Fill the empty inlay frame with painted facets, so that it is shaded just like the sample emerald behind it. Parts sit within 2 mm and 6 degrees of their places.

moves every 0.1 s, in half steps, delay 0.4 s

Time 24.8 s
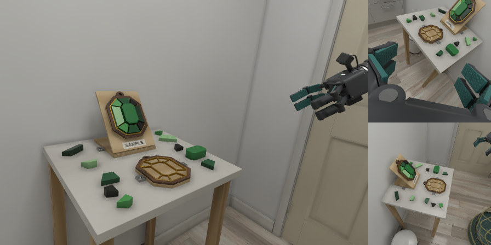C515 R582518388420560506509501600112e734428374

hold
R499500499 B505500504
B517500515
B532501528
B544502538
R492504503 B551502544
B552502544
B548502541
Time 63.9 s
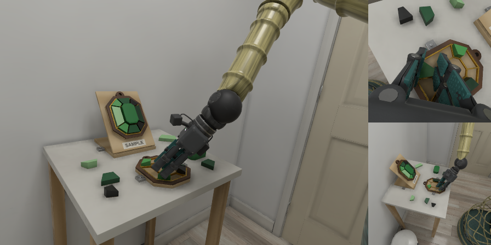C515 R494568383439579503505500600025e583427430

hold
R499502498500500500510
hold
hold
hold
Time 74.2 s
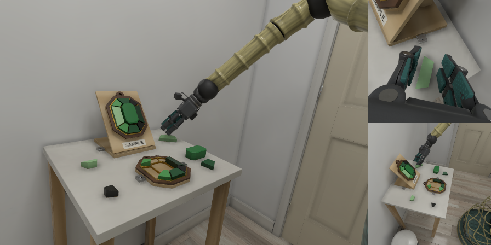C515 R490566466435576497496500600043e608437441

R500508500
R500504500
hold
hold
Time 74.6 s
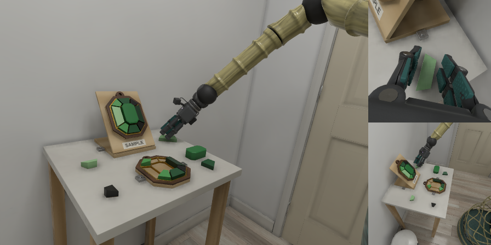C515 R489571466436577498497500600043e607440443

R499500498500500500460
R499500498500500500460
R499498498500500500460
R502498499
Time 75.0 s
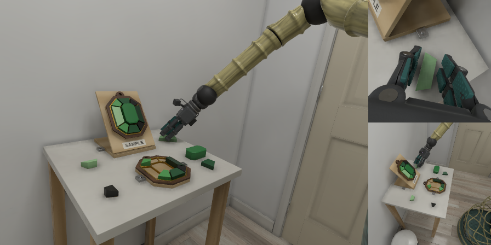C515 R490571466436577498497500600043e606440443

hold
hold
hold
hold
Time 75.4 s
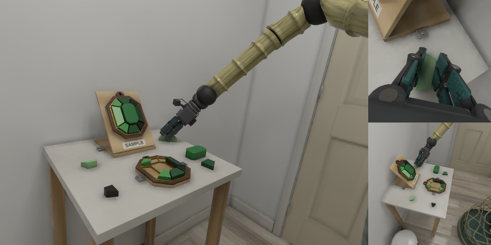C515 R490571466436577498497500600025e606440443

R499488498
R500474497
R512458482500506500500
R522448462500514500500
R529458437500522500500
R528476416499528498500
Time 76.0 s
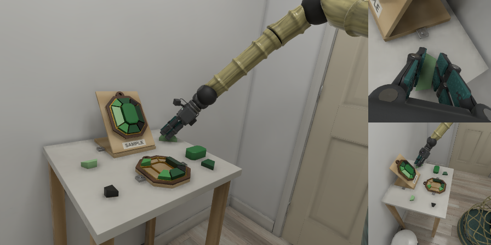C515 R490570466436577498497500600025e607438442

R517490401499532498500e490456475
R506498395502532499500e469468478
R496502392502532499500e450478479
R489500392500534500500e436482477
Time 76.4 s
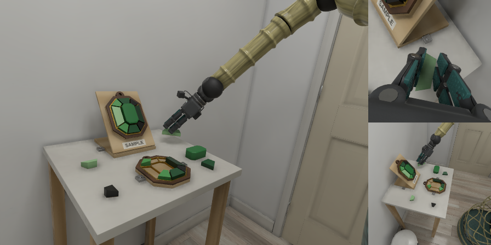C515 R495561456436576506510500600025e611426437

R481500395500534500500
R477502393500534500500
R473502394499534498500e397496463
R470504396500532500500e386498454
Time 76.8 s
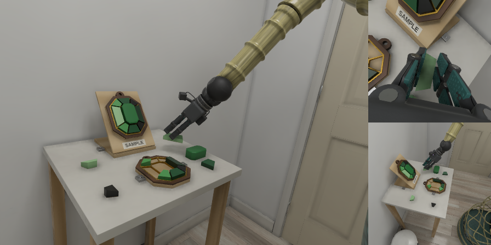C515 R496560433440577522534500594025e602421432

R468504400500532500500
R468506407500530500500
R473508425500524500500
R481506447500516500500
